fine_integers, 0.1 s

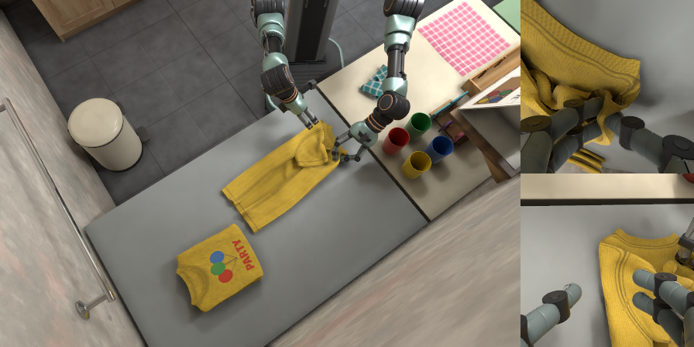R 576 -124 95, 0 43 -90, 87 45 21, 46, tips 0 -32 146, 12 31 147, -12 31 147. L 698 -16 33, 36 -56 -75, 58 76 -29, 0, tips 0 7 142, 12 -10 146, -12 -10 146. Base. Camera 1148 -304 1197, -33 2 -94, 5 100 1
57568,-12366,9469,-14330,-24806,-5605,4639,0,-3239,14574,1152,3120,14710,-1151,3101,14671,69771,-1561,3267,6774,24352,-6377,0,0,658,14239,1151,-955,14552,-1152,-1022,14566,0,0,0

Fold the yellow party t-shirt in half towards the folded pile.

57478,-11658,8860,-14343,-24829,-5558,4459,0,-3197,14574,1152,3020,14710,-1152,3001,14671,69713,-1560,3266,6770,24356,-6379,0,0,-1132,13242,1152,657,13818,-1151,638,13807,-5,1,-1
